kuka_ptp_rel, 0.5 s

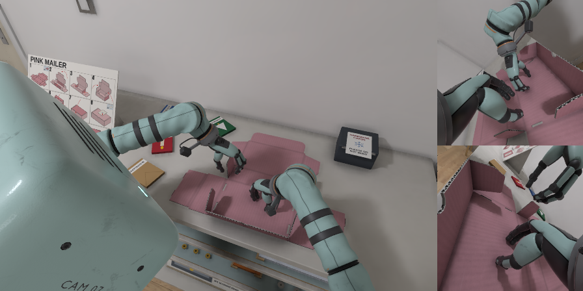R joints 47 29 -30 91 78 -84 10, 544 -79 15, 0 0 -100, 56 83 0, 36, tips 13 15 105, 18 63 105, 4 64 105. L joints 70 37 -49 82 106 -75 -6, 559 27 102, 1 -6 -100, -25 97 -6, 30, tips 13 -19 104, 17 -61 105, 3 -62 105. Torso joints 213. Base. Camera 41 -171 691, 68 30 -67, 38 -92 -3

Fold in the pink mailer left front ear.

R: PTP_REL {A1 -0.04, A2 0.03, A3 -0.02, A4 0.18, A5 -0.05, A6 -0.06, A7 0.14}
R: GRIP(34.3)
R: SET_middle({middle_x 0.1, middle_y -1.0, middle_z 0.3})
L: PTP_REL {A1 7.22, A2 -10.03, A3 2.63, A4 -32.24, A5 10.38, A6 -10.44, A7 -24.56}
L: GRIP(31.7)
L: SET_thumb({thumb_x 0.1, thumb_y 3.8, thumb_z -0.2})
L: SET_index({index_x 0.0, index_y -2.3, index_z -0.3})
L: SET_middle({middle_x 0.0, middle_y 1.3, middle_z 0.0})
